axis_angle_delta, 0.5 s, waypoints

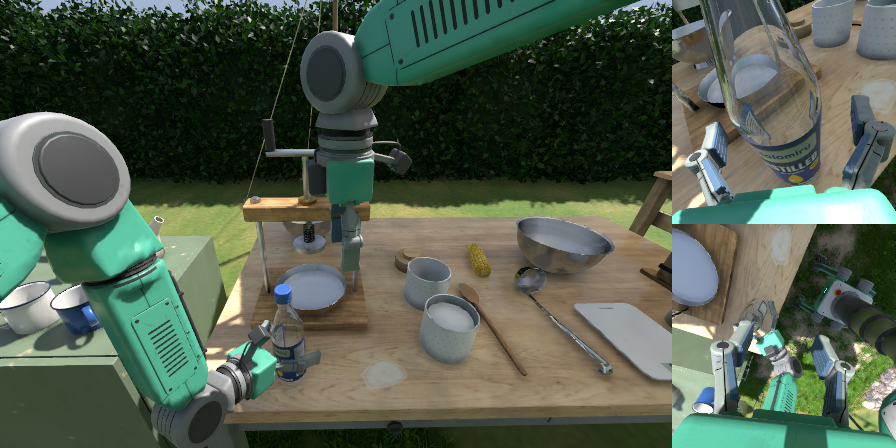R 465 -11 357, -1 0 -100, -98 -20 1, 64. L 526 90 95, 80 -53 -29, -55 -83 0, 116. Base. Head 0 27. Camera 135 1 567, 89 0 -46, 0 -100 0

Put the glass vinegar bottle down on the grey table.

right position: 0.0 -0.1 0.1; rotation: -0.54 -0.68 0.50 0.3
left position: -2.0 1.5 0.5; rotation: -0.61 0.40 -0.68 0.4
base: 0.0 0.1 0.0
head: -0.7 0.0
